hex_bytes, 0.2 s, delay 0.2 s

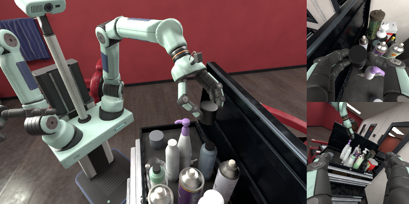R -392 295 357, 99 7 -10, -6 -41 -91, 152, tips 0 -92 177, 15 90 178, -15 90 178. L 144 320 395, 35 68 -65, -88 0 -48, 43, tips 0 35 176, 15 -31 178, -15 -32 178. Camera 1682, -4 58 81, 100 7 0

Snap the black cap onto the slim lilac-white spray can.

80080080180080080000080080080080080080080080080083C82284B8218037D9D04800800800800800800800800800
